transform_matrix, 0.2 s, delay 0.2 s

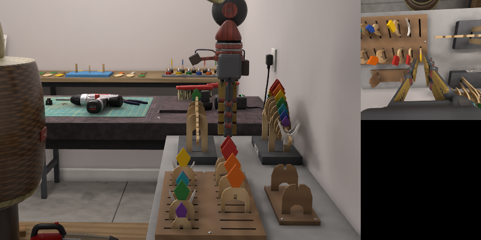R 661 -57 119, 0 0 -100, 3 100 0, 18. Camera 527 -1311 382, 2 98 -19, 100 -2 0
matrix: -1.000 0.029 0.003 0.661 0.029 1.000 -0.001 -0.057 -0.003 -0.001 -1.000 0.119; gripper: 0.018

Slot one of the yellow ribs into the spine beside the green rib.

matrix: -1.000 0.029 0.002 0.661 0.029 1.000 -0.001 -0.057 -0.002 -0.001 -1.000 0.098
